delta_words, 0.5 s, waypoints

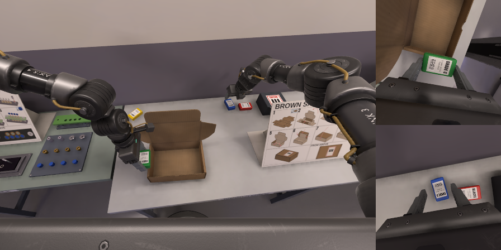R 247 610 629, -7 90 43, 99 0 16, 60. L -169 552 238, 21 97 -10, 15 -13 -98, 72. Base. Head 0 54. Camera 688, 0 81 58, 100 0 0

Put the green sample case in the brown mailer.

R right 0 L right 115 down 32 away 21 tipaway 7 cw 5 close 10 B500500500
